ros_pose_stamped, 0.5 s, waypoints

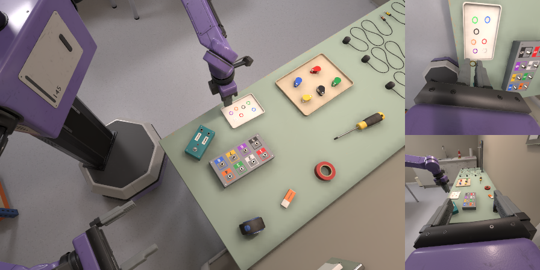R 442 -340 267, 71 70 -11, 71 -70 12, 94. L 572 102 84, 17 -4 -99, 51 -85 12, 14. Camera 580 -318 820, -8 35 -93, 98 19 -1
right_pose: {position: {x: 0.4423, y: -0.3395, z: 0.2673}, orientation: {x: -0.672, y: -0.322, z: -0.631, w: 0.216}}
right_gripper: {position: 0.0940}
left_pose: {position: {x: 0.5719, y: 0.1023, z: 0.0839}, orientation: {x: 0.959, y: 0.272, z: 0.075, w: 0.043}}
left_gripper: {position: 0.0144}

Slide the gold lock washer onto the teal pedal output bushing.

right_pose: {position: {x: 0.4427, y: -0.3393, z: 0.2673}, orientation: {x: -0.673, y: -0.322, z: -0.630, w: 0.216}}
left_pose: {position: {x: 0.5225, y: 0.0101, z: 0.1006}, orientation: {x: 0.996, y: 0.024, z: 0.072, w: 0.040}}
left_gripper: {position: 0.0132}
